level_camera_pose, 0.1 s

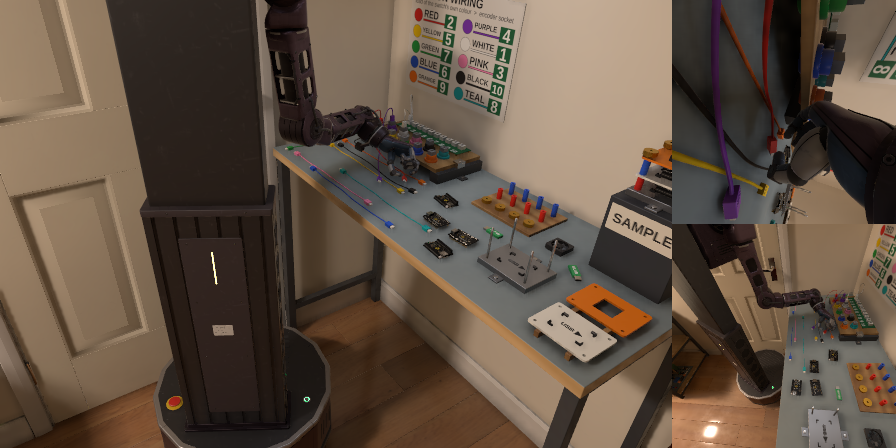R 197 627 1256, 21 66 -72, 96 0 28, 12, tips 14 22 91, 14 57 91, 5 37 62, -8 33 55, -18 33 50. Base. Camera 1446, 0 53 85, 100 -1 0
R549657564521566428596500528012t500500500i500500500m500500500r500500500l500500500 B500500500

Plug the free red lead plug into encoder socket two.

R549659564519566428597499525012t500500499m500500499r500500499
